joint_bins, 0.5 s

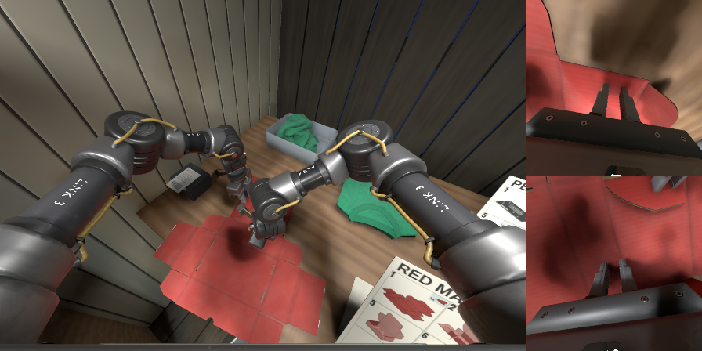R joints 83 -3 -118 104 -62 -33 128, 443 14 20, 33 13 -94, 88 -41 25, 20. L joints 86 4 -119 64 -55 14 42, 590 71 25, -3 -14 -99, 93 -37 2, 20. Torso joints 849. Base. Head 0 48. Camera 127 -1 664, 68 0 -74, 0 -100 0

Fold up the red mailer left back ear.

129 128 128 129 127 128 129 47 147 156 121 165 114 117 129 46 126 128 128 128 128 128
